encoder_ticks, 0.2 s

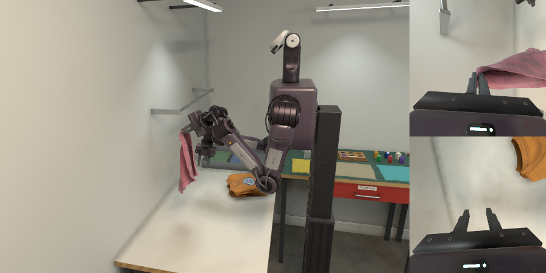R joints 9 5 -17 100 34 -97 -107, 515 -175 1032, 21 0 -98, -98 -3 -21, 39. L joints 6 -8 -8 136 -33 -81 -68, 521 83 1316, 84 -28 -47, -45 15 -88, 4. Torso joints 940. Base. Camera 65 1339 1713, 26 -92 -31, -96 -26 -4
2150,2102,1849,3189,2432,947,828,39,2118,1962,1958,3594,1673,1131,1278,4,940,0,0,2048

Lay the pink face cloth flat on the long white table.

2149,2102,1852,3190,2432,947,825,39,2119,1969,1953,3595,1675,1134,1284,0,940,-3,41,2049
